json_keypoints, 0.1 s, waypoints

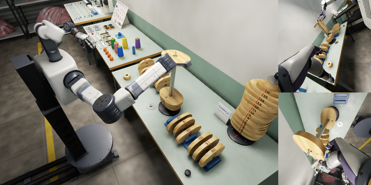R 523 -458 466, 72 69 0, 0 0 -100, 23, tips 15 20 124, 15 73 125, 6 43 74, -10 40 66, -22 39 60. L 355 251 334, 12 -32 -94, -32 88 -34, 96, tips 15 12 123, 21 -106 124, 4 -106 125, -13 -107 122, -28 -104 102. Base. Camera -110 -998 998, 44 58 -69, 76 -65 -6
{"right": {"points": [435.8, -540.9, 465.7, 522.6, -458.1, 487.6, 522.5, -458.0, 444.1], "thumb": [15.2, 20.0, 124.2], "index": [14.9, 73.5, 125.3], "middle": [6.1, 43.5, 74.0], "ring": [-9.9, 39.9, 66.0], "little": [-21.6, 38.6, 59.5]}, "left": {"points": [341.0, 289.4, 446.5, 336.2, 302.0, 313.9, 373.7, 199.7, 353.5], "thumb": [15.0, 12.0, 123.1], "index": [21.1, -105.7, 124.2], "middle": [4.0, -106.2, 125.3], "ring": [-12.5, -106.9, 121.5], "little": [-28.1, -104.4, 102.2]}, "base": [0.0, 0.0, 0.000]}

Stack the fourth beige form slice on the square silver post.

{"right": {"points": [436.6, -532.1, 467.1, 529.9, -456.2, 486.9, 529.2, -456.1, 444.6], "thumb": [15.2, 19.5, 124.1], "index": [15.1, 70.2, 125.1], "middle": [6.1, 43.5, 73.7], "ring": [-9.9, 39.9, 66.2], "little": [-21.3, 38.6, 59.6]}, "left": {"points": [340.7, 288.9, 445.5, 335.8, 301.4, 312.9, 374.3, 199.4, 352.6]}}
